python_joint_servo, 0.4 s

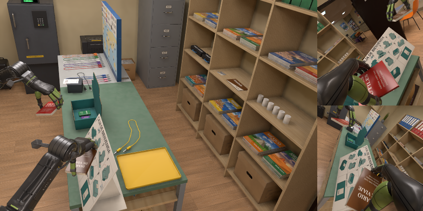R joints 108 72 -78 101 115 -71 -17, 460 -283 1183, 12 13 -98, 64 75 18, 96, tips 15 -17 120, 21 108 123, 4 108 124, -13 108 121, -28 102 104. L joints 92 59 -58 118 91 -73 22, 439 151 1179, 14 -14 -98, -73 65 -20, 80, tips 15 0 125, 21 -95 126, 4 -95 125, -12 -95 122, -28 -93 108. Torso joints 426. Base. Camera 281 -1044 1899, 48 71 -52, 85 -52 7
right.servo_j([1.877, 1.256, -1.368, 1.755, 2.007, -1.246, -0.294])
right.gripper.move(0.096)
right.move_thumb(0.015, -0.017, 0.120)
right.move_index(0.021, 0.108, 0.123)
right.move_middle(0.004, 0.108, 0.124)
right.move_ring(-0.013, 0.108, 0.121)
right.move_little(-0.028, 0.102, 0.104)
left.servo_j([1.604, 1.025, -1.004, 2.066, 1.592, -1.279, 0.376])
left.gripper.move(0.080)
left.move_thumb(0.015, 0.000, 0.125)
left.move_index(0.021, -0.095, 0.126)
left.move_middle(0.004, -0.095, 0.125)
left.move_ring(-0.012, -0.095, 0.122)
left.move_little(-0.028, -0.093, 0.108)
torso.move(0.426)
base.move(0.000, 0.000, 0.000)

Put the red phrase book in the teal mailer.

right.servo_j([1.877, 1.257, -1.367, 1.753, 2.008, -1.247, -0.296])
right.gripper.move(0.095)
right.move_thumb(0.012, -0.008, 0.121)
right.move_index(0.021, 0.099, 0.126)
right.move_middle(0.004, 0.101, 0.125)
right.move_ring(-0.012, 0.099, 0.123)
right.move_little(-0.028, 0.103, 0.103)
left.servo_j([1.605, 1.023, -1.004, 2.066, 1.591, -1.280, 0.379])
left.gripper.move(0.065)
left.move_thumb(0.014, -0.019, 0.126)
left.move_index(0.021, -0.085, 0.127)
left.move_middle(0.004, -0.089, 0.125)
left.move_ring(-0.012, -0.092, 0.122)
base.move(0.029, 0.108, -0.034)
